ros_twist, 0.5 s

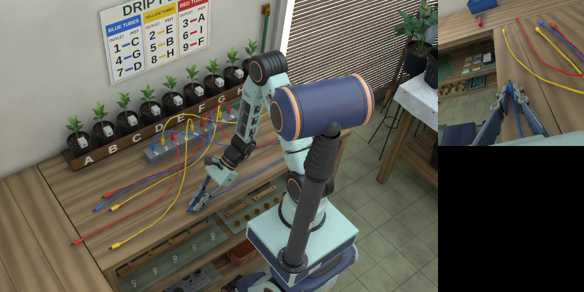R 348 187 25, -1 71 -71, 100 1 0, 12. Base. Camera -536 780 1486, 54 -41 -73, -58 -82 4

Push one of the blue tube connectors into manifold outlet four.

twist: {linear: {x: 0.008, y: -0.017, z: 0.157}, angular: {x: -0.43, y: -0.20, z: 0.19}}
gripper: {position: 0.000}
cmd_vel: {linear: {x: 0.000, y: 0.000}, angular: {z: 0.000}}
